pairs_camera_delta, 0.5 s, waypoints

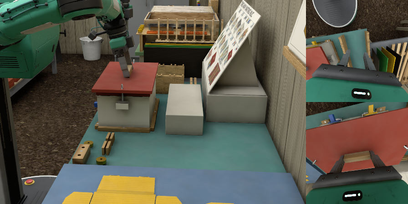R -86 -111 1374, 25 91 33, 8 -36 93, 80. L -129 -278 1655, 0 93 36, 41 -33 85, 43. Base. Camera 1344, 0 -93 -36

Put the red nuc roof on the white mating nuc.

R: position x=+0 y=+2 z=+1 rotation rx=+0.0 ry=+0.0 rz=+0.0 grip=+18 | L: position x=+0 y=+0 z=+0 | base forward=+0 left=+0 turn_left=+0.0
